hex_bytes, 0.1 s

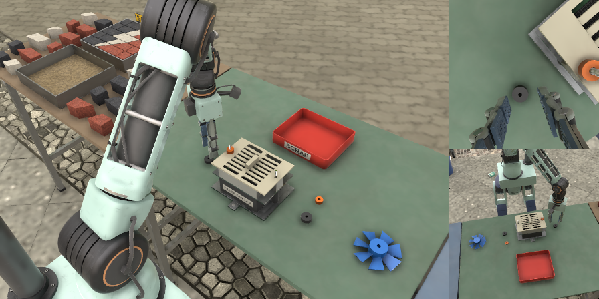R -85 741 820, 0 100 0, 38 0 -92, 42. Base. Camera 812, -4 68 73, 100 6 0

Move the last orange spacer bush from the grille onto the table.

82E85D70D8057FD8C5BED800800800
